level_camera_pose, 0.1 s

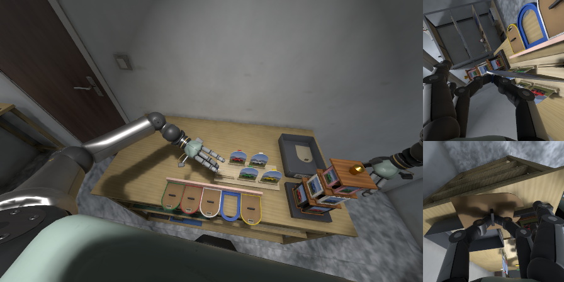R 676 612 295, -23 97 8, -35 0 -94, 0, tips 0 -11 143, 23 77 146, 0 6 146, -23 77 145. L 15 527 307, 81 36 -46, -11 87 48, 0, tips 0 7 144, 23 -80 144, 0 -9 146, -23 -79 145. Base. Head 11 50. Camera 744, 0 77 64, 100 0 0
R669653324477597508465500406000t500500500i500500500m500500500r500500500 L504632327581536454489587548000t500500500i500500500m500500500r500500500 B500500500 E500500

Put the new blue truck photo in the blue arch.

Rt500513494m500479489 L503631312577549458492572569000t500493497i500503501m500511494
